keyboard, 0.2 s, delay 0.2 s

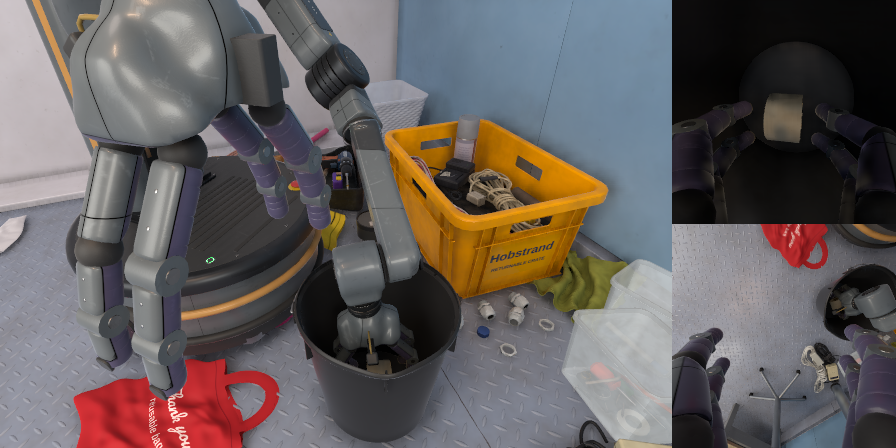R -82 183 225, 0 100 0, 45 0 89, 151, tips 22 -87 176, 22 87 176, -22 87 176, -22 -87 176. L 51 682 495, 14 99 0, -99 14 0, 80, tips 22 49 175, 22 -50 176, -22 -50 176, -22 49 176. Camera 751, -3 56 83, 100 5 0

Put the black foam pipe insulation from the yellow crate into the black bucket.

L> a2 r56 s1 x1
